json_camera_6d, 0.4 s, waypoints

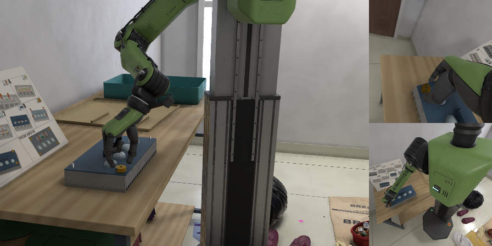R -165 98 997, -2 96 28, -83 14 -54, 18, tips 15 24 124, 16 70 125, 6 43 74, -10 40 66. Base. Camera 461, 2 -96 -28
{"arm": {"position": [-0.165, 0.098, 0.997], "rotation": [0.557, 0.241, -0.795, -0.830, 0.136, -0.541], "gripper": 0.018, "thumb": [0.015, 0.024, 0.124], "index": [0.016, 0.070, 0.125], "middle": [0.006, 0.043, 0.074], "ring": [-0.010, 0.040, 0.066]}, "base": [0.000, 0.000, 0.000]}

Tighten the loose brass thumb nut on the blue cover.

{"arm": {"position": [-0.164, 0.094, 0.996], "rotation": [0.548, 0.243, -0.800, -0.836, 0.129, -0.534], "gripper": 0.018, "thumb": [0.015, 0.024, 0.124], "index": [0.015, 0.069, 0.125], "middle": [0.006, 0.043, 0.074], "ring": [-0.010, 0.040, 0.066]}, "base": [0.000, 0.000, 0.000]}
